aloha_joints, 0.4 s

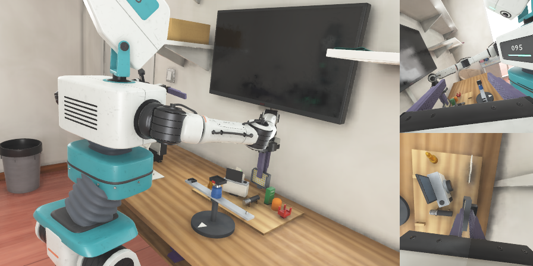R joints 81 28 -75 50 -103 92 -55, 621 -287 108, 1 0 -100, 97 -26 1, 15. L joints 38 29 -7 109 -60 83 -51, 388 63 397, -16 -99 -7, -97 17 -20, 128. Torso joints 337. Base. Camera -539 -774 600, 78 57 -26, 60 -79 9
[0.660, 0.502, -0.129, 1.908, -1.043, 1.455, -0.889, 1.00, 1.406, 0.494, -1.315, 0.865, -1.798, 1.599, -0.964, 0.12, 0.337, 0.000, 0.000, 0.000]

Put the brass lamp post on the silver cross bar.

[0.660, 0.502, -0.129, 1.908, -1.044, 1.455, -0.889, 1.00, 1.447, 0.607, -1.256, 1.191, -1.813, 1.639, -0.365, 0.00, 0.337, 0.000, 0.000, 0.000]
